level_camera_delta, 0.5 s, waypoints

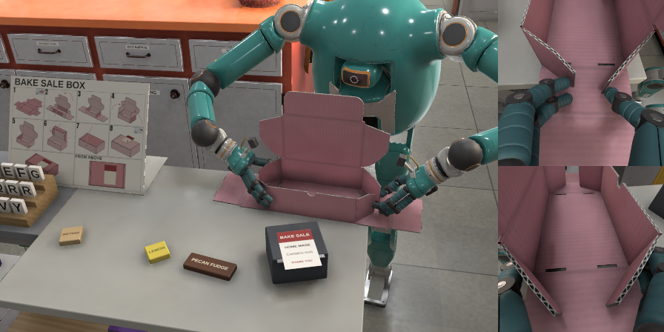R 34 811 1121, 78 53 -32, -34 -5 -94, 126, tips 0 -77 143, 12 80 142, -12 77 145. L 294 811 1034, -67 71 22, 31 1 95, 43, tips 0 40 145, 12 -22 147, -12 -18 146. Base. Camera 1600, -3 55 83, 100 5 0

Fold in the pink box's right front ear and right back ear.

R500506502501501500497t500524507i500491503m500472507 L500501503500499500496t500499500i500503499m500501500 B500500500
